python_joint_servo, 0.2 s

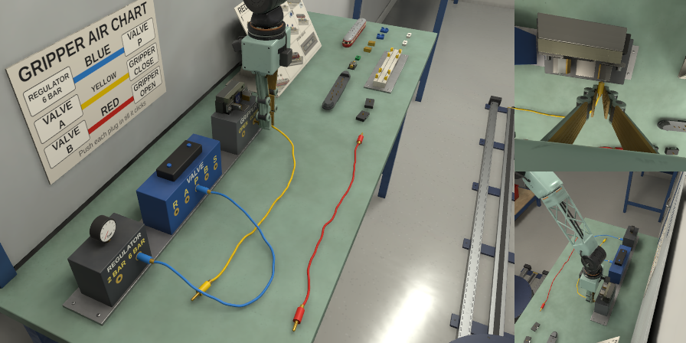R joints 61 50 93 0 39 -10, 437 -735 73, -1 2 -100, -77 -63 0, 13. Torso joints 227. Base. Camera 916 181 750, -34 -69 -64, -90 44 0
arm.servo_j([1.065, 0.875, 1.615, 0.000, 0.675, -0.181])
arm.gripper.move(0.013)
torso.move(0.227)
base.move(0.000, 0.000, 0.000)

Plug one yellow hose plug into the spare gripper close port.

arm.servo_j([1.063, 0.884, 1.591, 0.002, 0.683, -0.182])
arm.gripper.move(0.000)
